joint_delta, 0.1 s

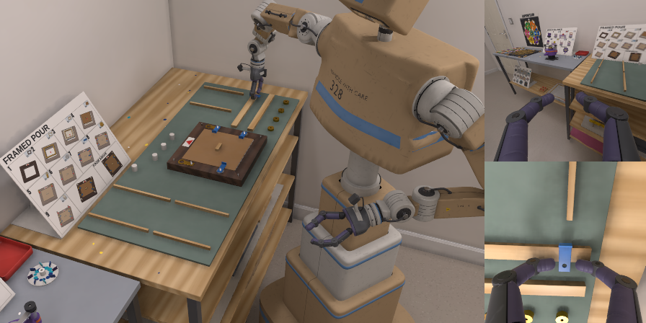R joints 23 84 -147 53 38 24 -106, -45 -730 820, 0 0 -100, -76 -64 0, 28, tips 0 -22 130, 0 22 131. L joints -34 27 -27 130 16 -15 95, 330 179 970, 91 -33 -27, -34 -94 0, 34, tips 0 25 146, 0 -25 146. Torso joints 589. Base. Camera 969 905 1937, -40 -69 -61, -87 50 1

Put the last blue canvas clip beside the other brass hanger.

R469487512480518496521489t500506500i500495500 L500500500500500500499501 B500500500
